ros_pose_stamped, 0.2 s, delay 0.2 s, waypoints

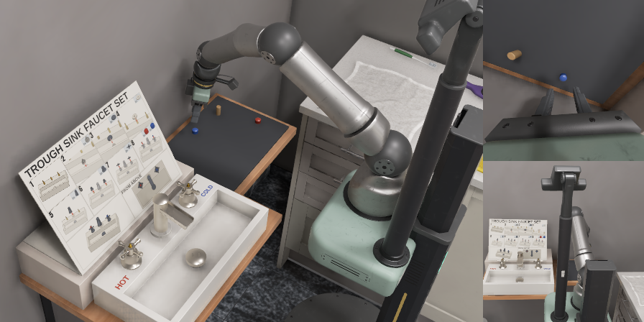R 645 -55 83, 15 9 -99, -51 86 0, 38. Camera -207 1254 1382, 33 -64 -69, -85 -52 7
pose: {position: {x: 0.6451, y: -0.0548, z: 0.0831}, orientation: {x: -0.261, y: 0.962, z: 0.023, w: 0.082}}
gripper: {position: 0.0377}

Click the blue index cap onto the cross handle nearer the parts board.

pose: {position: {x: 0.6451, y: -0.0559, z: 0.0740}, orientation: {x: -0.263, y: 0.961, z: 0.021, w: 0.084}}
